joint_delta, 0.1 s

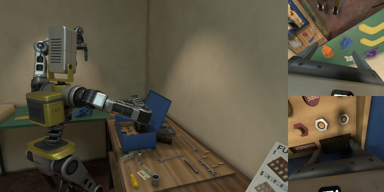R joints 52 60 -57 110 -114 95 -91, 424 -304 54, 9 -8 -99, 71 70 0, 80. L joints 165 18 -137 64 -25 115 -150, 360 183 536, 0 0 -100, 0 100 0, 110. Torso joints 397. Base. Camera -602 -870 549, 87 44 -22, 45 -89 2

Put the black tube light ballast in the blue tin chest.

R498498501491507497493490 L501501500503500499500500 B500500500
